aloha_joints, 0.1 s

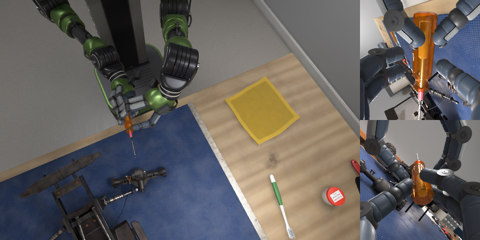R joints -17 -20 117 -18 -22 50, 558 -156 91, 91 -18 36, -40 -48 78, 8, tips 0 -14 144, 12 8 145, -12 15 146. L joints -24 30 93 15 -98 -75, 595 -162 109, 1 -88 -47, 40 43 -81, 36, tips 0 27 145, 12 -26 146, -12 -25 147. Torso joints 546. Camera 847 -165 722, -30 21 -93, 44 90 6
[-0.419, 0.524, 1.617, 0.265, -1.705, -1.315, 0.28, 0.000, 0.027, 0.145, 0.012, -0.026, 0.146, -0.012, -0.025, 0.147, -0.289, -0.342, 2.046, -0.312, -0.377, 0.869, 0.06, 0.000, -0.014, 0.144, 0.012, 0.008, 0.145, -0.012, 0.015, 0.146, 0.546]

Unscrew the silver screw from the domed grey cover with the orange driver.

[-0.401, 0.523, 1.637, 0.276, -1.729, -1.329, 0.29, 0.000, 0.028, 0.145, 0.012, -0.026, 0.146, -0.012, -0.026, 0.147, -0.290, -0.342, 2.046, -0.312, -0.377, 0.874, 0.00, 0.000, 0.011, 0.131, 0.012, -0.011, 0.135, -0.012, -0.009, 0.135, 0.546]
